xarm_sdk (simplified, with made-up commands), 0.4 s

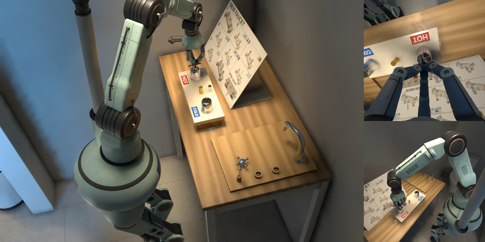R 353 337 159, 0 0 -100, 74 67 0, 0, tips 0 -8 147, 6 3 147, -7 3 147. Base. Camera 14 -988 1323, 12 65 -75, 96 -28 -9
arm.set_servo_cartesian([353.2, 337.3, 159.4, 180.0, -0.1, 132.2])
arm.set_gripper_position(0)
arm.move_thumb(0.0, -7.7, 147.0)
arm.move_index(6.0, 2.9, 146.7)
arm.move_middle(-6.6, 3.1, 147.0)
base.move(0.0, 0.0, 0.0)

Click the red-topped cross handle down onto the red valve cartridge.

arm.set_servo_cartesian([352.8, 335.9, 139.2, 180.3, -0.1, 132.2])
arm.set_gripper_position(249)
arm.move_thumb(0.0, 27.5, 118.0)
arm.move_index(-34.9, -19.9, 101.5)
arm.move_middle(34.4, -19.7, 100.7)
base.move(-0.1, -0.1, 0.0)
